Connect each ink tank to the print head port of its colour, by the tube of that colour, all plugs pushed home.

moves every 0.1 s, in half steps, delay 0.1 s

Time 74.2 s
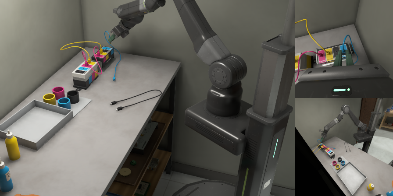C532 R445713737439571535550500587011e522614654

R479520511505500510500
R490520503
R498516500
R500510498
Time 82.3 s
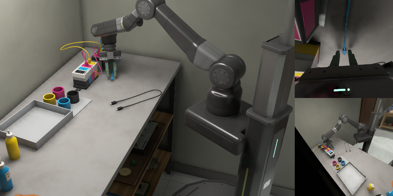C532 R452741683506590457599500514026e500636651

R502506498
R502502498
hold
R502498500500500500474
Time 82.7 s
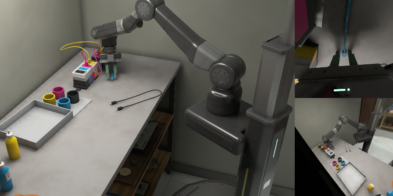C532 R452743682506590457599500514026e500636651

hold
hold
hold
hold
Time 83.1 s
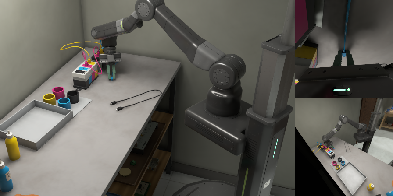C532 R452743682506590457599500514011e500636652

hold
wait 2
R502488498
R502476498
R500460498502496500500
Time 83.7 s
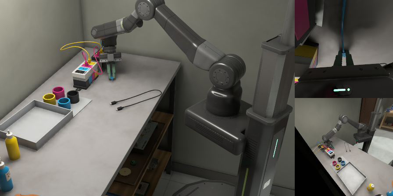C532 R452741682506590457599500514011e501635651

R500446496504490502500
R496436494510478503500
R495436490514466503500
R491438488518454507500
